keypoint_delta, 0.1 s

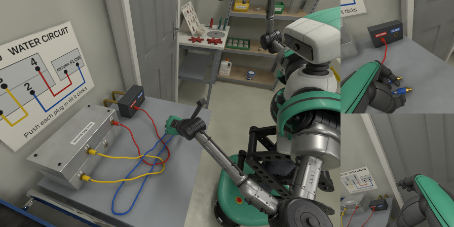R 288 133 930, -55 52 -65, -82 -18 55, 96, tips 15 -12 123, 21 106 124, 4 106 125, -13 107 122, -28 104 102. L 39 554 504, 27 86 45, 85 1 -52, 11, tips 15 -28 124, 15 -65 125, 7 -44 74, -10 -40 66, -22 -39 60. Base. Camera 603, -1 68 73, 100 1 0

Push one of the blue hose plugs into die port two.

R500500500 L498503501505499498497499503t500503500i500496500m500500500r500500500l500500500 B500500500
